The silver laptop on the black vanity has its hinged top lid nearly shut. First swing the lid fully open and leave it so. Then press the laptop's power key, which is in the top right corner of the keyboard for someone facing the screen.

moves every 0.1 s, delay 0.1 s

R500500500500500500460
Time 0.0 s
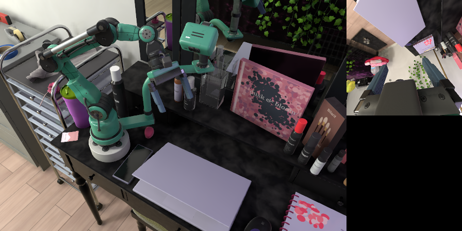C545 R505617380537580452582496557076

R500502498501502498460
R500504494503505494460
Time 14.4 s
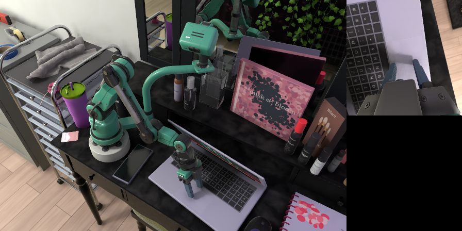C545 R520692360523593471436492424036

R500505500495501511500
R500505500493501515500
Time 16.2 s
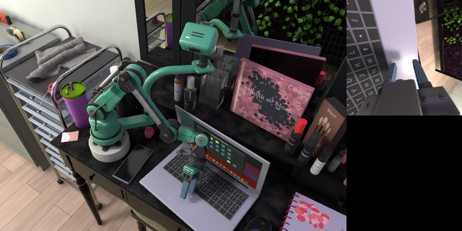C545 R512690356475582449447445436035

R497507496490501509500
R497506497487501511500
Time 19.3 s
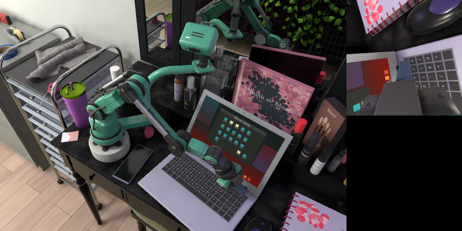C545 R559687356563577491439542433000

R504502500509502488500
hold
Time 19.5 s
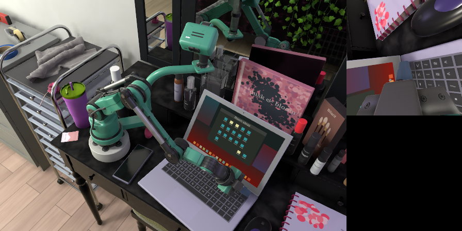C545 R560688356572569497444555439000

hold
hold
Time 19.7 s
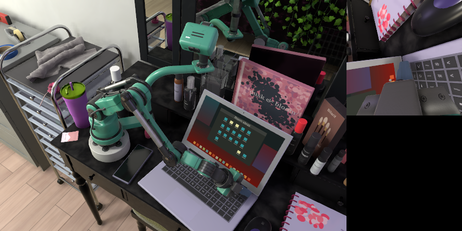C545 R560688356573568497445558440000

R500502501
R500504501
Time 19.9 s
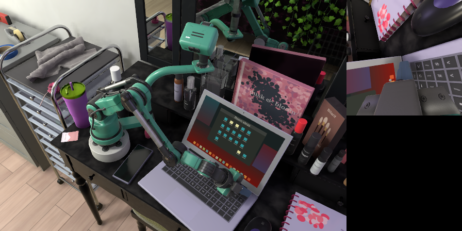C545 R560688356573568497444557440000

R500506500
R500506500
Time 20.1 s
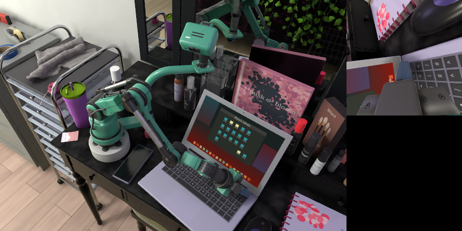C545 R560689356573568497444557440000

R499506500
R499506500
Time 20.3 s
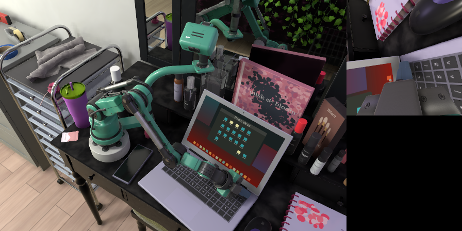C545 R560690356573568497444557440000

R500504500
hold
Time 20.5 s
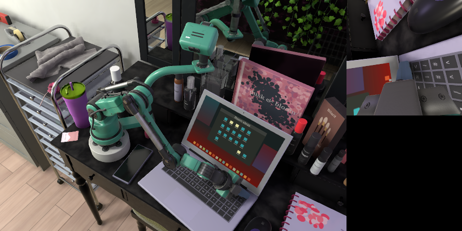C545 R560691356573568497444557440000

hold
R499495499
R496488498500500500540
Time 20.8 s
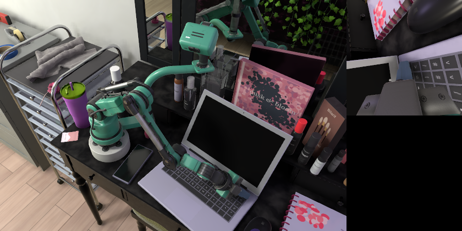C545 R560691356573568497444557440000

R489476496500500500540
R483466495500500500540
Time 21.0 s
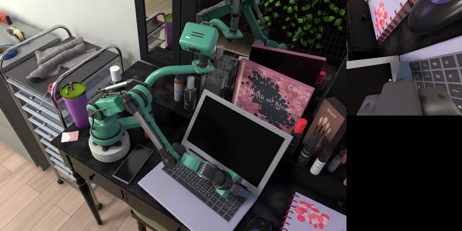C545 R559689356573568497444557440000

R476460495500500500540
R472460496500500500540
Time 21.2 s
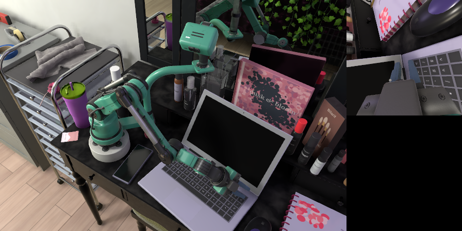C545 R556683355573568497444557440027

R470462497500500499530
R473467498
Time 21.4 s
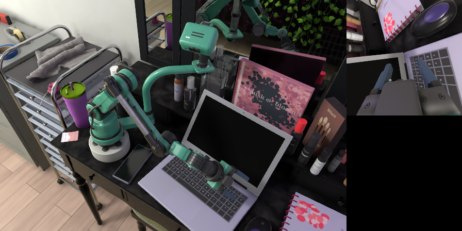C545 R549672354573568497444557440075

R479475499
R486485500
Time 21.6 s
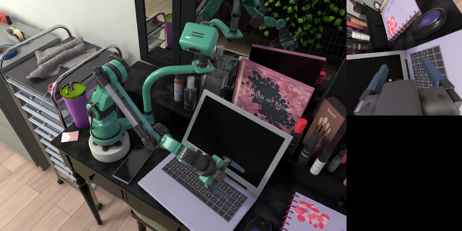C545 R543666354574568497445558440076

R493493500
hold
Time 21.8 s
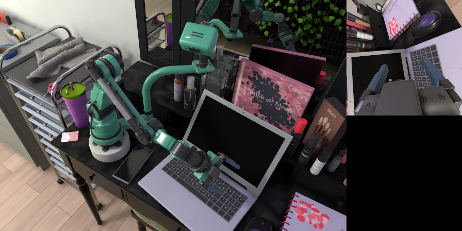C545 R541663354574568497445558440076

hold
R501500500
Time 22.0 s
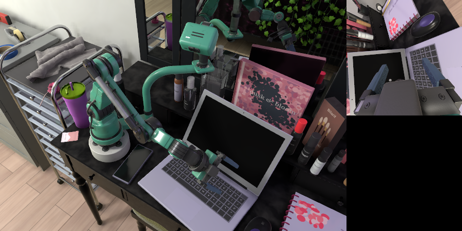C545 R540663354574568497445558440076

hold
hold
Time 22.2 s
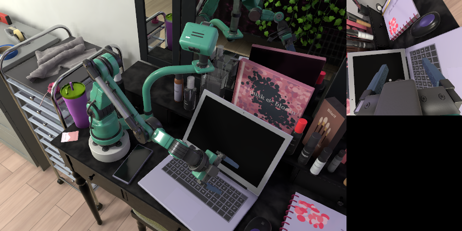C545 R541663354574568497445558440076

hold
hold
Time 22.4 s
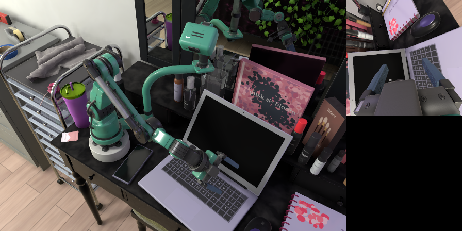C545 R541663354574568497445558440076

hold
hold
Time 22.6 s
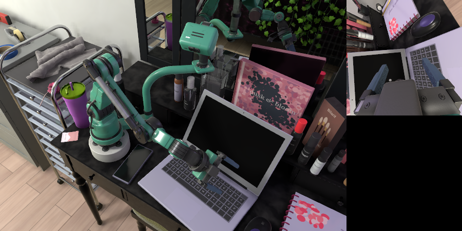C545 R541663354574568497445558440076

done
